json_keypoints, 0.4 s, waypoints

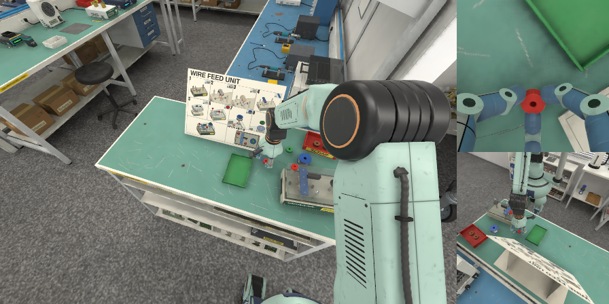R 495 210 858, 1 1 -100, 94 35 1, 19, tips 0 -17 146, 15 9 146, -16 9 146. Base. Camera 41 232 1525, 55 18 -82, 31 -95 0
{"arm": {"points": [493.9, 209.3, 978.0, 476.2, 203.7, 857.8, 513.0, 217.2, 858.2], "thumb": [0.0, -16.8, 146.3], "index": [14.7, 9.0, 146.3], "middle": [-16.3, 9.3, 145.8]}, "base": [0.0, 0.0, 0.000]}

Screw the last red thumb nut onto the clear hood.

{"arm": {"points": [488.2, 201.3, 1026.8, 480.5, 193.0, 906.7, 497.4, 210.5, 906.9], "thumb": [0.0, -6.8, 142.3], "index": [2.6, 1.0, 140.3], "middle": [-5.3, 3.3, 140.8]}}
